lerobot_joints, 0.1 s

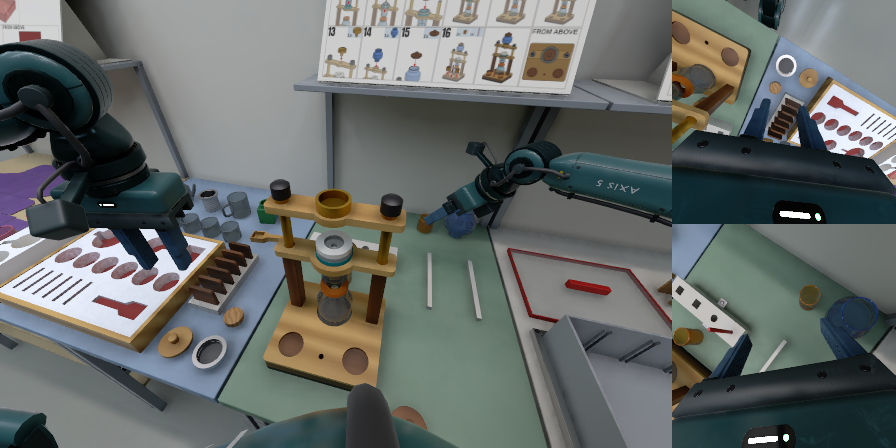R joints 98 45 -105 84 -83 47 -1, 620 -201 921, 44 34 -83, 62 -79 1, 96. L joints 119 69 -96 129 -69 100 -114, 323 263 1025, 0 1 -100, -8 100 1, 38. Torso joints 337. Base. Head 6 39. Camera 114 9 1276, 77 8 -63, 10 -99 0
{"right_j1.pos": 98.0, "right_j2.pos": 45.3, "right_j3.pos": -105.4, "right_j4.pos": 84.1, "right_j5.pos": -83.3, "right_j6.pos": 47.1, "right_j7.pos": -0.9, "right_grip.pos": 87, "left_j1.pos": 119.0, "left_j2.pos": 68.9, "left_j3.pos": -95.6, "left_j4.pos": 128.9, "left_j5.pos": -68.7, "left_j6.pos": 100.3, "left_j7.pos": -114.1, "left_grip.pos": 34, "t1.pos": 336.6, "forward.pos": 0.0, "left.pos": 0.0, "turn_left.pos": 0.0, "pan.pos": 6.0, "tilt.pos": 39.1}

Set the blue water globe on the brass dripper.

{"right_j1.pos": 94.5, "right_j2.pos": 43.5, "right_j3.pos": -101.7, "right_j4.pos": 71.3, "right_j5.pos": -77.1, "right_j6.pos": 48.1, "right_j7.pos": -13.5, "right_grip.pos": 87, "left_j1.pos": 119.0, "left_j2.pos": 68.9, "left_j3.pos": -95.6, "left_j4.pos": 128.9, "left_j5.pos": -68.7, "left_j6.pos": 100.3, "left_j7.pos": -114.1, "left_grip.pos": 34, "t1.pos": 336.6, "forward.pos": 0.0, "left.pos": 0.0, "turn_left.pos": 0.0, "pan.pos": 5.9, "tilt.pos": 39.1}
